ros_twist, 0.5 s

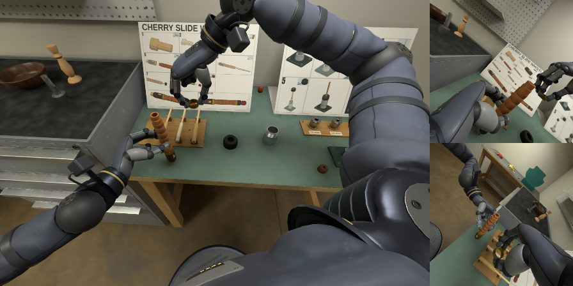R 457 -143 1061, -1 -2 -100, 37 93 -2, 20, tips 15 30 124, 23 65 125, 6 65 125, -10 43 56, -22 41 51. L 440 -39 977, 12 -96 -25, -99 -12 -1, 20, tips 15 -30 124, 24 -65 125, 6 -65 126, -10 -43 56, -22 -42 51. Base. Camera 117 -34 1337, 55 -28 -79, -45 -89 0

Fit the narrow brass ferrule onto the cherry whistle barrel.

right_twist: {linear: {x: -0.032, y: 0.182, z: 0.084}, angular: {x: -0.01, y: 0.01, z: 0.61}}
right_gripper: {position: 0.005}
right_thumb: {thumb_x: 0.000, thumb_y: 0.000, thumb_z: 0.000}
right_index: {index_x: 0.000, index_y: 0.000, index_z: 0.000}
right_middle: {middle_x: 0.000, middle_y: 0.000, middle_z: 0.000}
right_ring: {ring_x: 0.000, ring_y: 0.000, ring_z: 0.000}
right_little: {little_x: 0.000, little_y: 0.000, little_z: 0.000}
left_twist: {linear: {x: 0.000, y: 0.000, z: 0.000}, angular: {x: 0.00, y: 0.00, z: 0.00}}
left_gripper: {position: 0.005}
left_thumb: {thumb_x: -0.003, thumb_y: 0.000, thumb_z: 0.000}
left_index: {index_x: 0.000, index_y: 0.000, index_z: 0.000}
left_middle: {middle_x: 0.000, middle_y: 0.000, middle_z: 0.000}
left_ring: {ring_x: 0.000, ring_y: 0.000, ring_z: 0.000}
left_little: {little_x: 0.000, little_y: 0.000, little_z: 0.000}
cmd_vel: {linear: {x: 0.000, y: 0.000}, angular: {z: 0.000}}
